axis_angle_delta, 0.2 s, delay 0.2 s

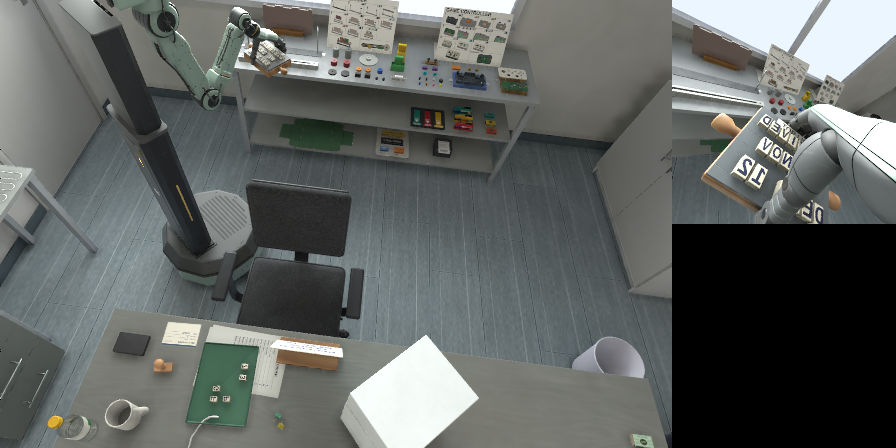R 543 40 334, 0 0 -100, 100 0 0, 115, tips 21 -21 143, 28 130 146, 5 130 148, -16 130 143. Base. Camera -445 -1352 1500, 41 36 -84, 72 -70 5

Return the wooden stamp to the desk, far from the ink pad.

position: 0.0 -0.1 0.3; rotation: -0.78 -0.62 -0.01 0.1; thumb: -0.2 2.1 0.4; index: -0.1 -2.0 0.5; middle: -0.1 -1.2 0.2; ring: 0.0 -0.4 0.1
base: 11.9 -0.8 -7.8
